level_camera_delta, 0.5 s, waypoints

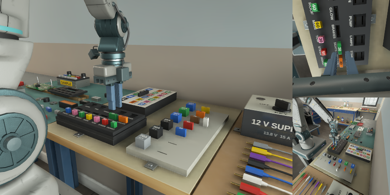R -93 191 566, 0 100 0, 56 0 83, 18. Base. Camera 275, 0 29 96, 100 0 0

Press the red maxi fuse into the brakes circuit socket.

R683501480499500500500 B500500500
